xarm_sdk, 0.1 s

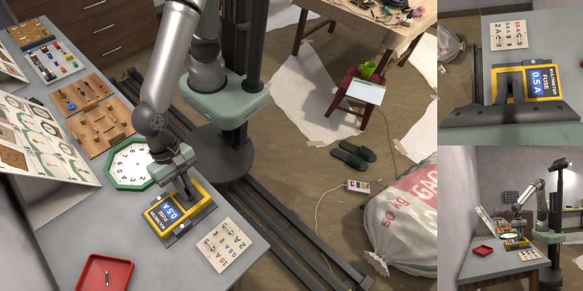R 443 382 57, 2 44 -90, 100 -3 0, 11. Camera 598 686 697, -40 -45 -80, -73 68 -2
arm.set_servo_cartesian([442.7, 382.5, 56.8, 179.8, -26.0, 88.3])
arm.set_gripper_position(83)

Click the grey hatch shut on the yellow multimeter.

arm.set_servo_cartesian([442.8, 381.2, 57.8, 179.9, -25.3, 88.2])
arm.set_gripper_position(4)
